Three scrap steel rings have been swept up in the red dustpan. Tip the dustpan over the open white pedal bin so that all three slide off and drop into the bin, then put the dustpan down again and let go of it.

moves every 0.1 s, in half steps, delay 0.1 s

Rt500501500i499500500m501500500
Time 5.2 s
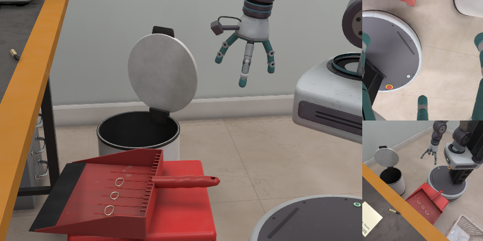C526 R534605528487599505515497599119t500431623i559534623m441534623e569500514

R494500492502494502500t500512500i490494500m510494500
R480498479503488507500
R459500456503476515500t500511499i491495499m509495499
R437502433505466522500t500507499i491495499m509495499
R423510415504460528500t500506500i497498500m504498500
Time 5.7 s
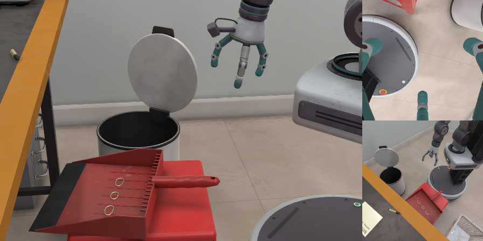C526 R526605520478597505500495600096t500445623i547527623m453527623e567500511

R415518405503460531500t500505500i496498500m504497500
R416532401501462533500t500498501i494496501m506496501
R418542402498466534500t500508501i480488499m520489499
R419552402496470534500t500502500i499500500m501500500
R421556404495474534500t500509499i493496499m507496499
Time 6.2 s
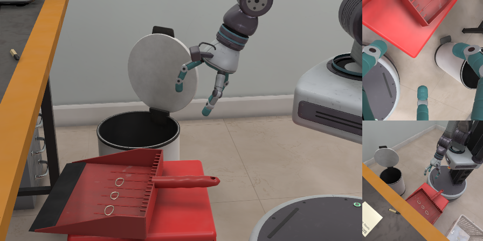C526 R504614498452588496472489595070t500453624i534519623m466519623e549509502

R432558411493478533500t500498499i509505500m491505500
R444558420493480533500
R461550436492484527500
R476540454493490521500
R489524475495494513500
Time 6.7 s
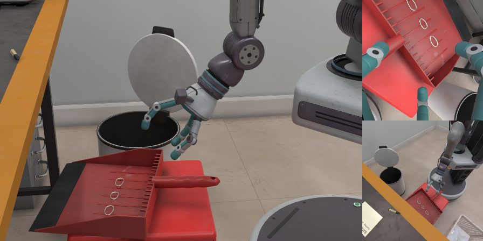C526 R491626481435574484461485591084t500451623i542524624m458524623e533527490

R498512489
R500502498
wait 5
R501498504
hold
hold
R500500502t500502500m501499500
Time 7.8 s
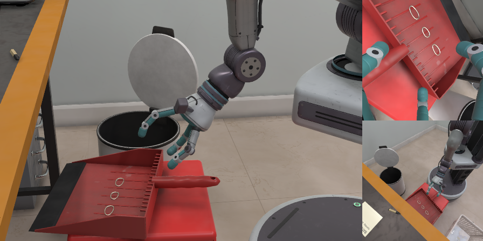C526 R490628479433572483461485591084t500451623i542524623m458524623e532529489

Rt500511500m515491500
Rt500511500
Rm514492500
Rm508495500
hold
hold
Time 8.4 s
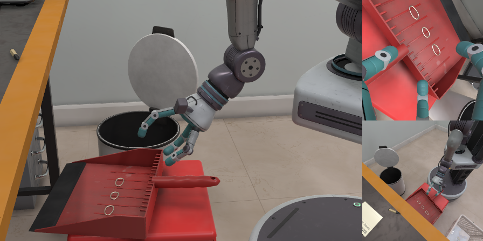C526 R490628479433572483461485591065t500462623i542524623m474515624e532529489

hold
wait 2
R499522494499498504500
R500546484499494506500
R502562474498492510500
R505562470497490512500
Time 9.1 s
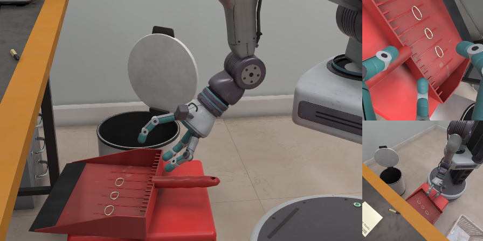C526 R490634477431570481459484590063t500462623i542524623m476514624e527538486

R504554472498492508500
R504540474499492504500
R502526480
R504518484500496500500
hold
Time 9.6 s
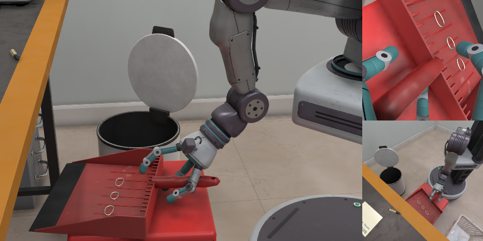C526 R490645471429567476454483587063t500462623i542524623m476514624e524550481

hold
hold
hold
Rt500516501i485491500m508495501
Rt500512503i489494502m509495500
R500500502t500514501i484491499m510494499
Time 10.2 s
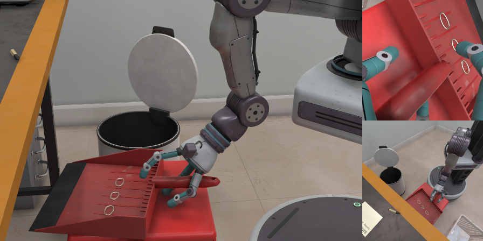C526 R490645470430567475453483587052t500469624i536521624m478513624e524550481

Rt500517498i485492498m511493497
Rt500519496i485491497m511493497
Rt500518495i486492496m511494496
Rt500516495i486492495m510494497
R500498502500500502500i486492494m511494496
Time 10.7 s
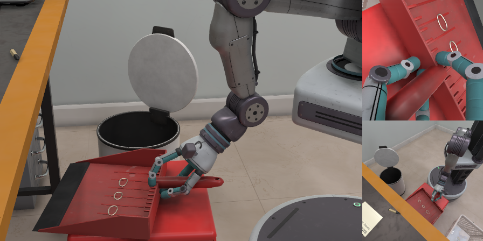C526 R490645470430567475453483587014t500492622i520511622m492505622e524550481

Rt500512494i486492493m511494495
Rt500515491i486492493m511493494
Rt500517490
hold
Rt500511493m510495495
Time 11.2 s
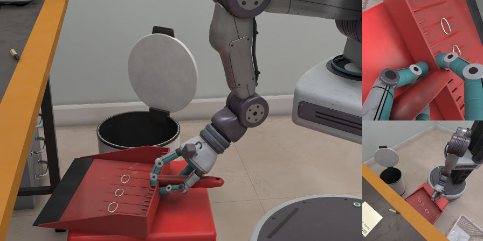C526 R490645469430567475454484587005t500501619i518510622m494503621e524550481

R501498504
hold
R498492508m511494494
R497484514500502500500
R494468525500506500500m512493493
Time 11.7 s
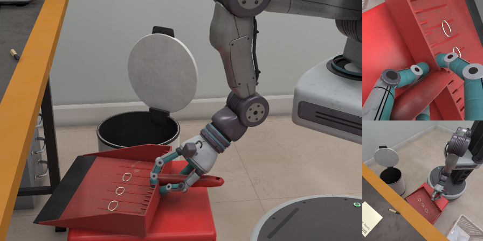C526 R490644470430567475454484587006t500501619i517510622m493504622e525549481

R494456538500510500500m513492493
R494454544500510502500
R498464545502510502500
R499480531
hold
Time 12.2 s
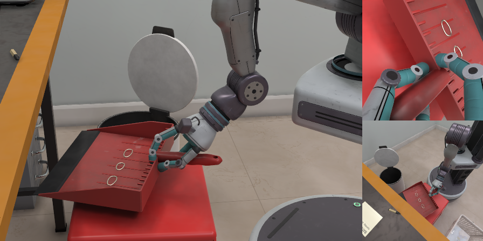C526 R490636478428567481461484590006t500501619i517510622m493504623e526541486

hold
hold
Rm513493493
hold
R501498506
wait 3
R500498516499506504500
R501498531497510503500
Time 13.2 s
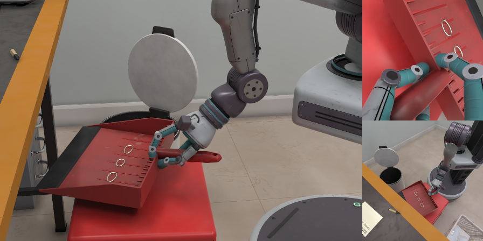C526 R490636479428567482462484591007t500502619i517510622m493504623e526540488

R502496548493518503500
R501496558489524502500
R500498580491530502500
R500500600493534503500
R501500615498534502500
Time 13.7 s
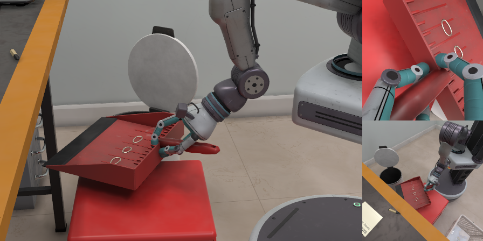C526 R490636492425565490479490597007t500502619i517510622m493504623e524541494

R500500621500534500500
R497498616497536495500
R490496606492536492500
R488494592489534487500
R486494581485534486500
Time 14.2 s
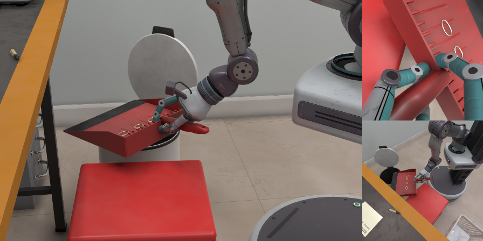C526 R489636520429570510511496599007t500502619i517510622m493504623e525539514

R484494572483534486500
R481496567482534488500
R478498563482532490500
R476498560481534492500
R473498557481534492500
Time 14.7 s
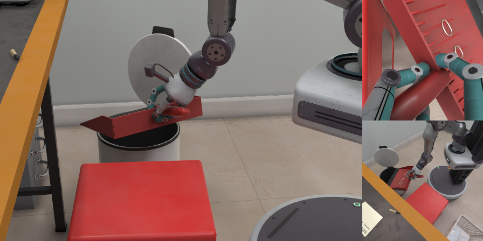C526 R483636536442579517540510591007t500502619i517510622m493504623e528535522

R469496555481534492500
R465494554481534494500
R462492551481534494500
R458490548480534496500
R455490545480534498500
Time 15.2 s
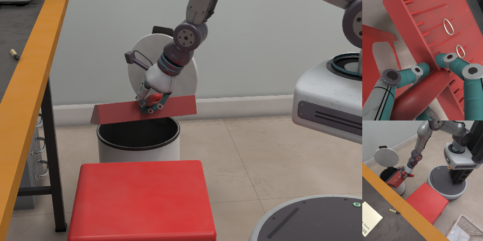C526 R474636547452586517565522572007t500502619i517510622m493504623e529537527

R452488542482536498500m513493493
R450486542482536500500
R450484540482536500500
R450484538483534502500
R456484533485532503500
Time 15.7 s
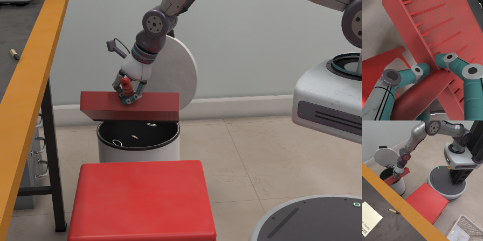C526 R461633556459590516584531544007t500502619i517510622m493504623e526545530

R462486531487528503500
R474490525491522502500
R485492519495514503500
R495494511
R501494506500502502500
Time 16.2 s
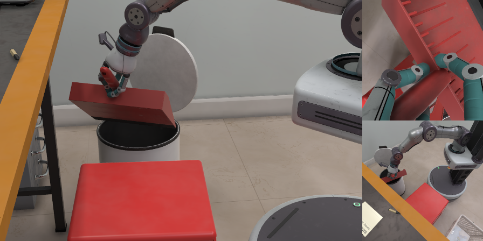C526 R455632561460590516590535527007t500502619i517510622m493504623e524553532

hold
R503496505500500500500
hold
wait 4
R505496503500500498500
hold
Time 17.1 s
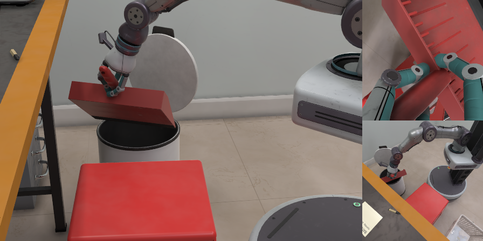C526 R454631561460590516590535527007t500502619i517510622m493504623e524553532

hold
hold
R508496494504494501500
R513496480507488504500
R520494464511478505500
R527496451513472505500
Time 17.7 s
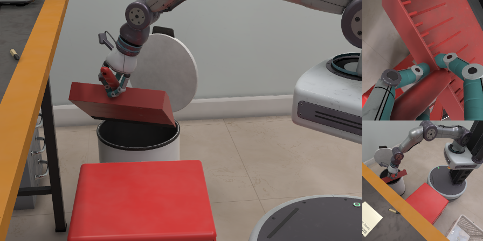C526 R456631558458589516588535532007t500502619i517510622m493504623e525548530

R532496441517466506500
R532498440517464506500
R530498439519464506500
R532498440519464506500
R532498440519464508500
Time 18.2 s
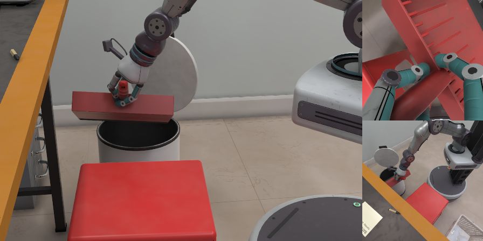C526 R462631543449585515572533561007t500502619i517510622m492504623e527538522

R534500442519464508500
R533502444521464509500
R531502443521464509500
R531502443521464509500
R531502443521466509500
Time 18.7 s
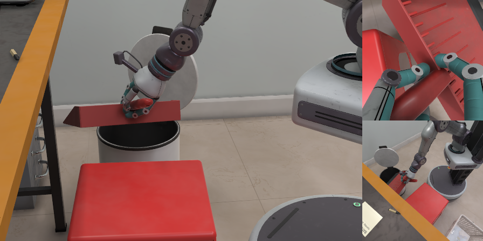C526 R469632527439578511547524585007t500502619i517510622m492504623e527534515

R532502441520466511500
R532504441520466511500
R532504441520466511500
R530504439520466511500
R529506435520464511500
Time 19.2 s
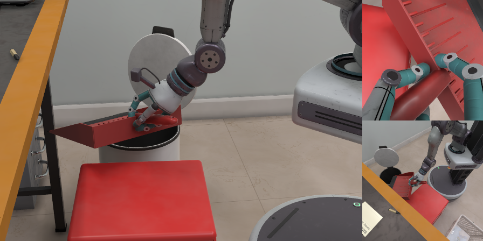C526 R476633512430572504517512598007t500502619i517510622m492504623e526535507

R530508429518464510500
R530508421516464512500
R530508412514462511500
R530508402510464508500
R530510394505466505500
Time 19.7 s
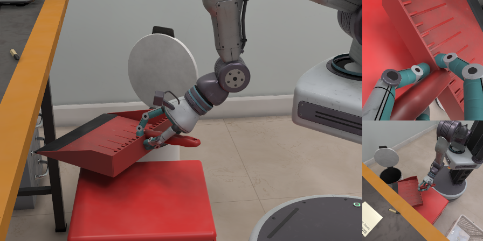C526 R483635491425566490485498599007t500503619i517510622m492504623e524540494

R526518393502468502500
R522530402502472502500
R515538432500480500500
R509540461500490500500
R504530484
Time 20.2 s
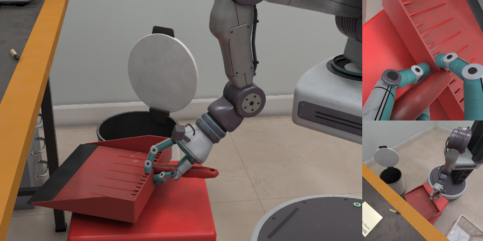C526 R488642469429565475463496593007t500503619i517510622m492504623e525548481

R501520496500498502500
R500508502
hold
R501498504500500502500
hold
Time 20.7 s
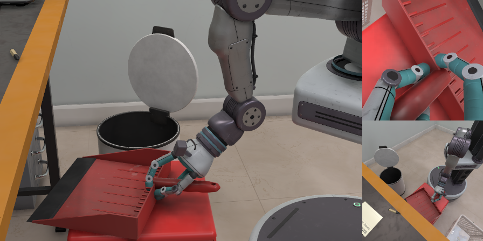C526 R488646467429565474462496593007t500503619i517510622m492504623e524551480

hold
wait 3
R497500503
R495500503
hold
hold
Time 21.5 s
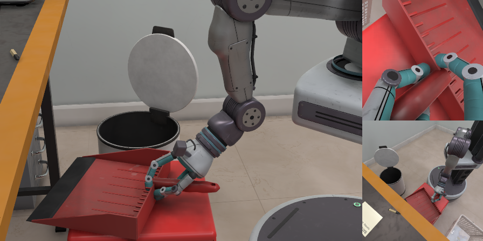C526 R488646467429565474462496593007t500503619i517510622m492504623e524552480

hold
Rt500488501i510506500m493504499
Rt500488502i513507502
Rt500483505i515508502
Rt500479507i515509502m492504501
R499500504t500479505i514508500m496502501
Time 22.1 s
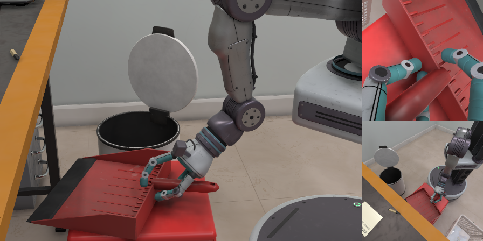C526 R488646467428565474462496593031t500485623i531518624m486508623e524552480

Rt500481502i512507499
Rt500483500i507504499
Rt500482499
Rt500482498
Rt500486498
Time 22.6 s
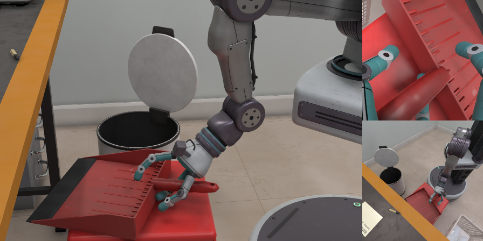C526 R488646467428565474462496593061t500456625i542524623m483510623e524552480

hold
Rt500497499
hold
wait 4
R507496516500504500500t500499500i504502500m471517500
R513486532500506498500t500487500i514508500m461523500
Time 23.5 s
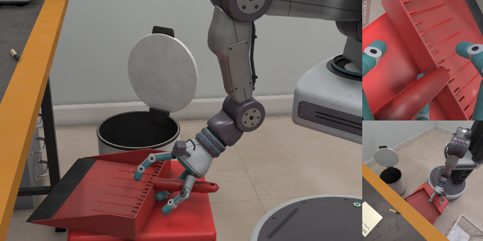C526 R488646468428565474463496593070t500448623i542525623m479512624e524552480

R514460548501512494500t500485500i517510500m463521499
R508436557502514490500t500487500m472516497
R503414560503516488500t500494500m478513494
R500406553502514490500t500496500m492504498
R501418543501510494500m499501500
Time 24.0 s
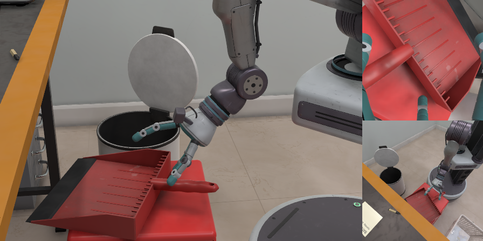C526 R490630480431570483473497596119t500432623i560534623m438536622e530532489

R501442531502506498500t500499500
R502470519500504498500m502499501
R500488510t500501500
hold
hold
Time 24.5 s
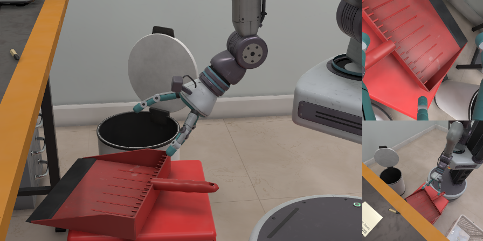C526 R490622485431571486477497597119t500431623i560534623m440535623e535524493

hold
hold
hold
hold
hold
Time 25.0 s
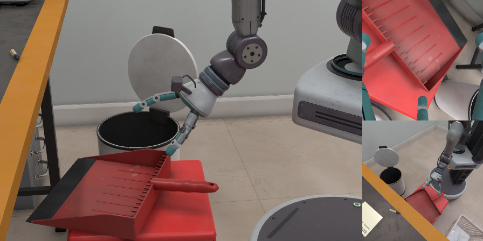C526 R490622485431571486477497597119t500431623i560534623m440535623e535524493

hold
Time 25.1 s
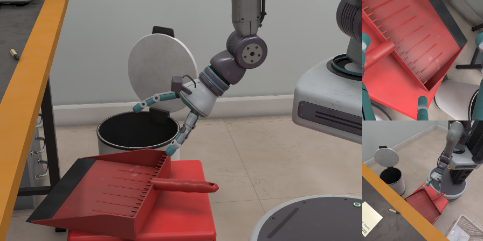C526 R490622485431571486477497597119t500431623i560534623m440535623e535524493

hold
hold
hold
hold
hold
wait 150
done
